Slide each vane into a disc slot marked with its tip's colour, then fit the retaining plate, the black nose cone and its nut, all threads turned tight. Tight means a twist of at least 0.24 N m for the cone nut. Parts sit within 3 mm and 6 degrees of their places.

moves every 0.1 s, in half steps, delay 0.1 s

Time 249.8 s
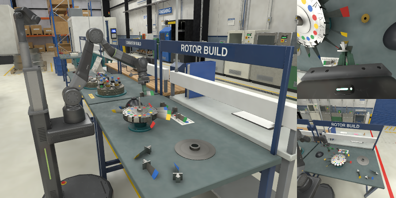C517 R493609628510597478460524589005e411505625

R548476393500462500500
R548500393500462500500
R543526407499466499500
R533544428499474499500
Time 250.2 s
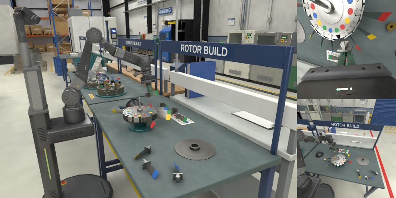C517 R503606606515597482438524575005e413504616

R517550458499484499500
R506544483
R497532497
R496520501
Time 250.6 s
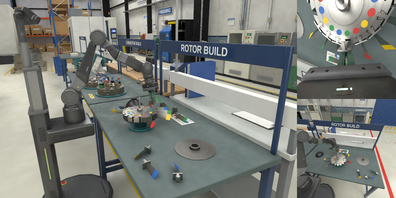C517 R507616597518597483431525568005e420507612

hold
R499502501
hold
hold
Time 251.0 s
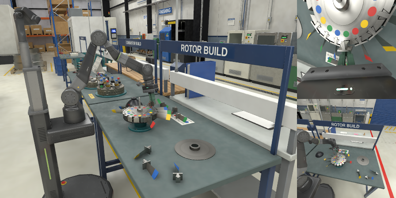C517 R507618598518597483431525568005e421508612

R496502501
R497508503
R499512501
R499516501
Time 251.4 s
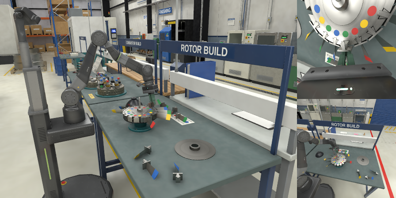C517 R507620598518597483431525568005e422508613

R497522500
R497526500
R497526500
R497522500
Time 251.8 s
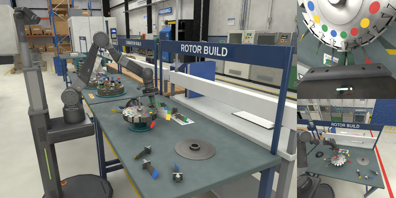C517 R507625598518597483431525568005e424510613

R497512500
hold
hold
R497500500501500499525
hold
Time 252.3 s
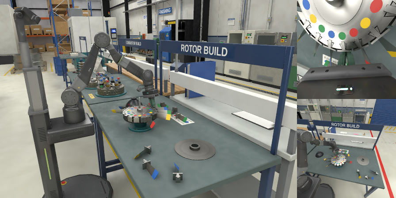C517 R507627598518597483431525568005e426511613

hold
hold
hold
hold
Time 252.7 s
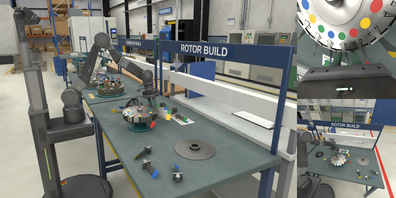C517 R507628598518597483431525568030e426511613

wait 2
R497478503
R494452506
R494416514500506500500
R497396528500516500500
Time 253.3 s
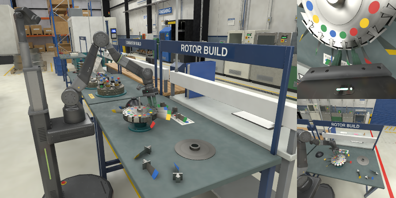C517 R507623598518597483431525568030e423509613

R508400554500538500500
R520422579499558501500
R529460603499578501500
R538494617500592500500
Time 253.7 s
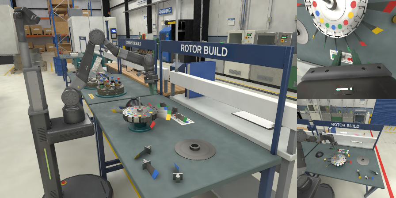C517 R509603609513597479451525584030e418507617

R542522622500596500500
R542538622500596500500
R541550620501594499500
R539554616501592499500
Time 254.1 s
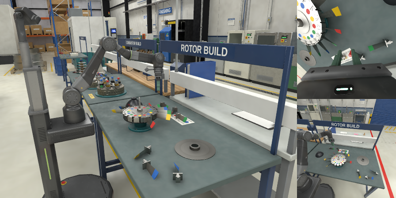C517 R518606635496597475516526595030e434521632

R539560613503592500500
R537566610503588500500
R531572596501578499500
R522570576501564499500
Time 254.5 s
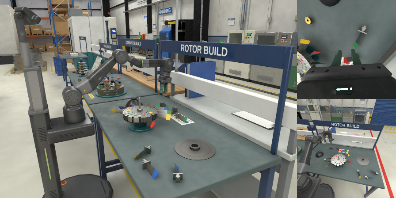C517 R527619660481597483572525565030e450545645

R511562548501542499500
R501552524501522499500
R496536507501510499500
R496524499
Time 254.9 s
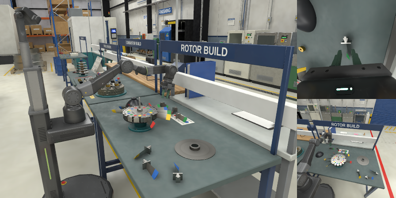C517 R530632672477597490589525537030e456560650

R497512497
hold
hold
hold
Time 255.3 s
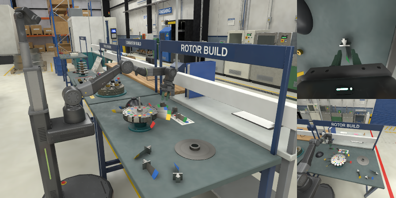C517 R530636672477597491590525536030e456561650

hold
hold
R497498497
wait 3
R496510496
R493524493
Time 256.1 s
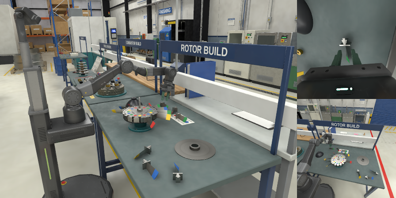C517 R530636672477597491590525536030e456560650

R490538493
R487544493
R487538496
R492524497
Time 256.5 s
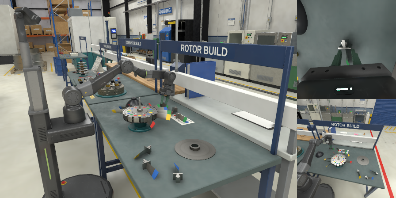C517 R528645670477597491590525536030e456560650

R496512499
hold
hold
R499498499500500500470
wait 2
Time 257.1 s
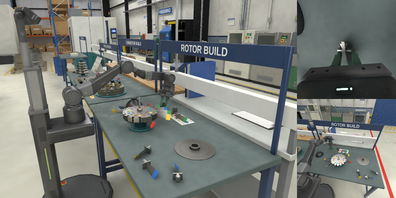C517 R527647670477597491590525536030e456561650

hold
hold
hold
hold
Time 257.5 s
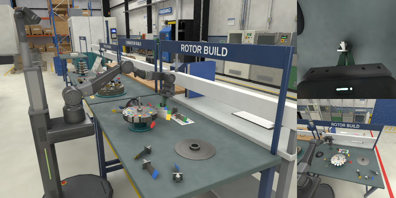C517 R527647670477597491590525536005e456561650

hold
R496478499
R494456494500502500500
R482428479500512500500
R466412458500524500500
R451402439500534500500
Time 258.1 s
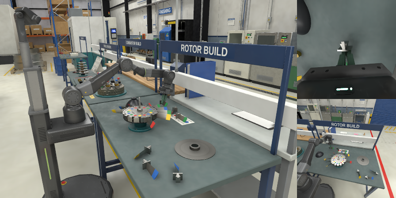C517 R526639668476597491591525532005e454554648

R444406429500540500500
R439414422500544500500
R434422416500548500500
R428434411500550500500
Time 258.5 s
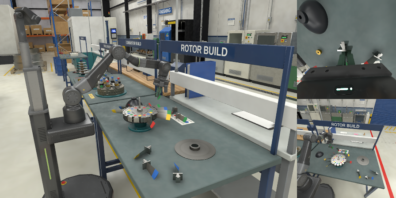C517 R514620654476597499597524505005e443531636

R427446407501552501500
R424458404499556501500
R424468401499558501500
R422478399499556501500
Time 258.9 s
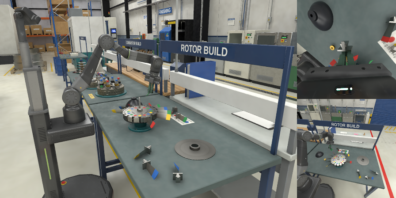C517 R499608634477597509591525467005e427513622

R421484398500556500500
R421490398500558500500
R421494398500558500500
R424498398499558501500
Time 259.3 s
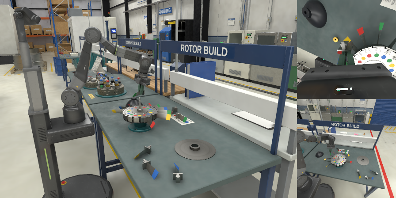C517 R482605613483597518569525432005e411503609

R424502398499558501500
R422508397499556501500
R424514398499556501500
R432524409497550500500
